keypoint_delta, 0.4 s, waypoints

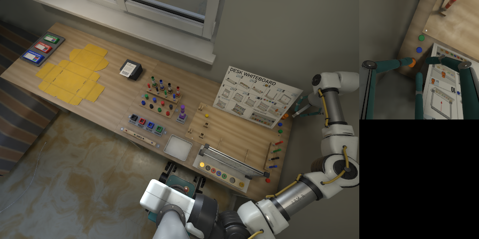R 663 829 354, 5 100 -4, -86 6 50, 31, tips 0 -22 199, 19 11 199, -19 11 199. Base. Camera 1013, -1 93 36, 100 1 0

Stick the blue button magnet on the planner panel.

R507620501504500498496501502t500500500i500500500m499500500 B500500500
